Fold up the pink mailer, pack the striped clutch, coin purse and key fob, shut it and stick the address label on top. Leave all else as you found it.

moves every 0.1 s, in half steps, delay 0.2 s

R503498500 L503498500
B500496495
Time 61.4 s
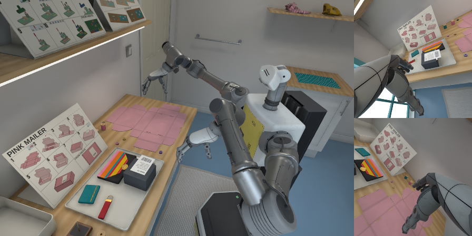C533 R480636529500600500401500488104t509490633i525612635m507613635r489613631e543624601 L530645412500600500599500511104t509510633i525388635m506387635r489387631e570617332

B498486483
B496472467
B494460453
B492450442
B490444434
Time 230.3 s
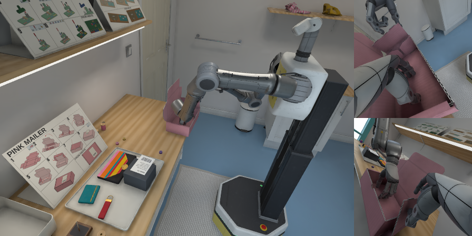C533 R545676586454586481420450467029t515519622i516582623m506547580r489544571e666681616 L526704547500600501473500404056t513485634i525414635m507412635r489413631e543586476

R556498504498496491500
R524500500
Lm499500501
Li500498500
Lt500497499
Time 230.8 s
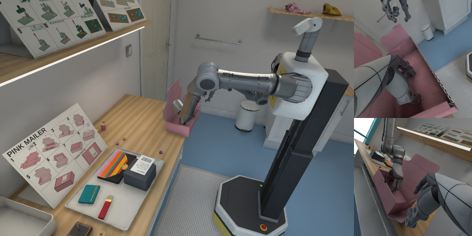C533 R561676590457588479419452466029t514519622i516582623m506547580r489544571e680679622 L526704547499600500473500404056t513485634i525414635m507412635r489413631e543586476

Rt500500501i500502502m500500501
Rt498495506i501509508m500501514r500499506
Rt496484511i504520512m499515537r499503530
Rt495477509i507524508m499547549r497533555 Lt501496501
Rt496478503i506518502m500560537r496564550
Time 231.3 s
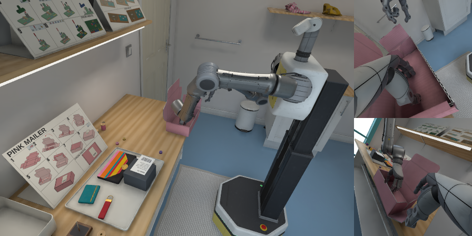C533 R560676590458588479419453466032t514518625i516586627m507546584r489543573e680679623 L526704547500600501472501404056t513486633i525414635m506413635r489413631e543586476

Rt498487500i505508500m501547515r500558526
Ri502503500m501522502r503532504 Li501497501
Rt500498500m501508500r502515498 Lm500500502
Rt500502500i500499500m501500500r501505499
R497500508501494502500t501505501i500496501m500495500r500498499
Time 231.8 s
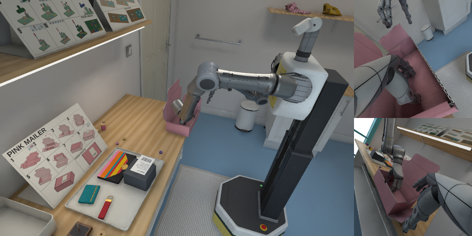C533 R560676590458588479419453466104t509490633i525612635m506609635r488605633e680679623 L526704547499600500472500404056t513485634i525414635m506413635r489413631e543586476

R493502519502484506500t501508501i500494500m500491500r500491500 Lm500500501
R489504528505478509500t502510500i501494499m500490500r500489500
R488504532503478510500t502510500i501495499m500489500r500489500 Li500497500
R489502530503478510500t501509500i500494499m500489500r500490500
R489500530503476510500t501509500i500492500m500489500r500490500
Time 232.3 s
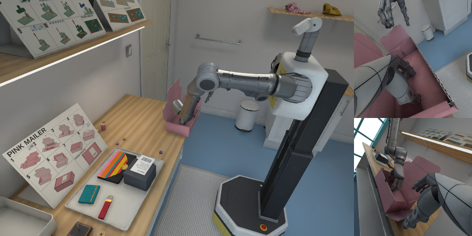C533 R559677593456587477424451457087t510499634i525603636m507603635r489602632e680673632 L526704547500600501473501404056t513485634i525414636m507413636r489413631e543586476

R488502529505476509500t502510500i500490500m500489500r500490500 Lm500501501
R488502529505478509500t502509500i500490500m500489500r500489500e481450548 Lt500497500
R489502530505478509500t502509500i500490500m500495500r500495500e480458538
R489502530505476509500t500503500i500490500m500495500r500495500 Li500496500
R488502529505476509500t500506499i500496499m500497499
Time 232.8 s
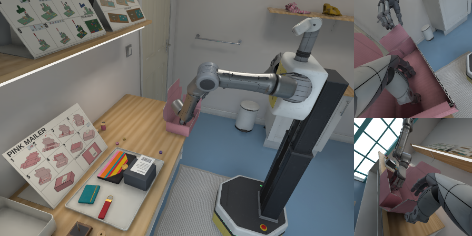C533 R556677601454584471440446440057t513514634i525590636m507585636r489585632e677658648 L526704547500600501473501404056t513485634i525414636m507413636r489413631e543586476

R487502527503478510500t500499500i500499500m500498500
R487502527505478509500t500502500i500499500
R488502526505476509500t500506500i500495500m500498500
R488502526504476507500t501517497i499490498m500495499
R488500529504476507500t500501500i500499500m499500500 Lm499500501
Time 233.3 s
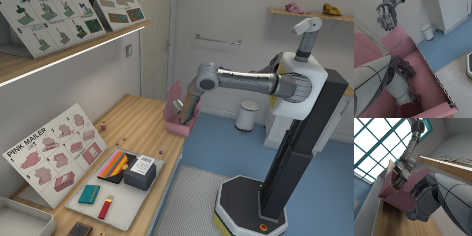C533 R553678610453581465460445427046t513519634i525582636m507580635r489580632e670653653 L526704547499600501473500404056t513485634i525413636m507413635r489413631e543586476

R488502529505478509500t499495501i500503501m500502501 Lt501497499m499500500
R487502527505478509500
R489520518505482506500i500502500m500501500 Li500498500
R493550501t500499500 Lt501496500
R497572490
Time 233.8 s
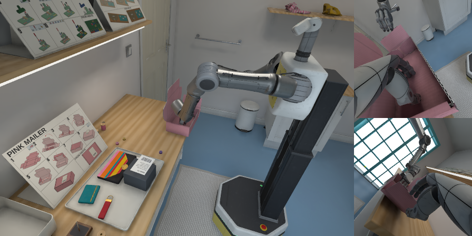C533 R550678617454578457483445418040t514523634i525579636m506580636r489580632e660652652 L526704547500600501472501404057t513486633i525412635m506413635r489413631e543586476

R497574487 Lm500501501
R490546477 Lt501496501i500499500
R483502465500500500500e485504492
R478474456498500501500e482498497
R475466456496498501500e476500494
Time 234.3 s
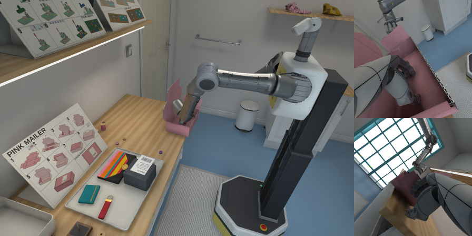C533 R548694615455578456486445417042t514522634i525580635m506580635r489580632e656658646 L526704547500600501472501404057t513486633i525412635m506413635r489413631e543586476

R473466457494498502500e472502489
R472468458494498502500e472502489
R472474455494498502500e471504485 Li500499501
R472482453494498502500e470506481 Lt501495501i500500501
R471492451495500504500e470508478
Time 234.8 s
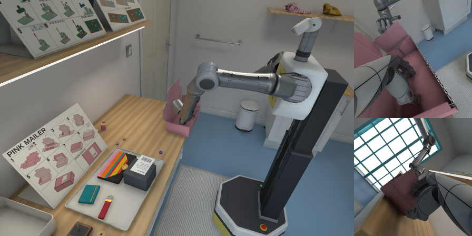C533 R541686604455575452488442419042t514522634i525580635m506579635r489580632e650658645 L526704547499600500473500404057t513486634i525412635m506413635r489413631e543586476

R468500448497500505500 Lt501495500m501500501
R470508452501500504500
R475512458510502505500
R476516466520508504500
R479522473525510505500 Li499500500
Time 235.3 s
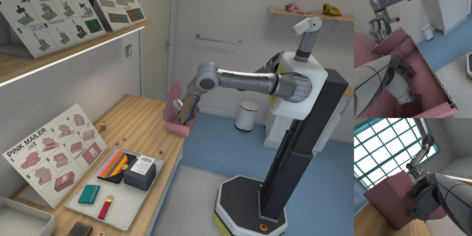C533 R533684591453572450491439421042t514522634i525579635m506580635r489580632e642660639 L526704547500600500473500404056t513485634i525413636m506413635r489413631e543586476

R484522482528510508500
R490520488529512512500
R488522492526512518500
R486526496521508521500t501503500
R490520498516504518500 Li499501500
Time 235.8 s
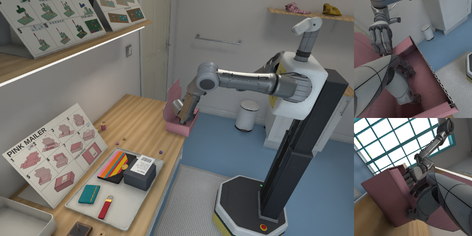C533 R528689586444578471488458410045t513519634i525581635m506580635r489580632e642661638 L526704547500600500473500404056t513485634i525413636m506413635r489413631e543586476

R496512498t501505499
Rt501504499r500499500
R499504498t501508499i500497500m500498500r500495500 Lt501495499
Rt501509499i500496499
R502510496506504498500t501509499
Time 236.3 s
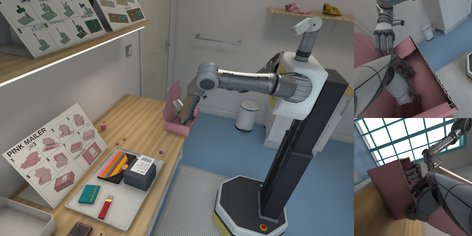C533 R526692586435573482488466407045t513519634i525581635m506580635r489580632e644663636 L526704547500600500473500404056t513485634i525413636m506413635r489413631e543586476

R506522495513510494500t500508499
R509526492521516490500t500507499
R508524493522518486500t500506499
R506520495522518486500t500507499i500496500m500499499r500499500 Lt501494500m500499501
R506520498522516486500t500507499i500495500m500498499
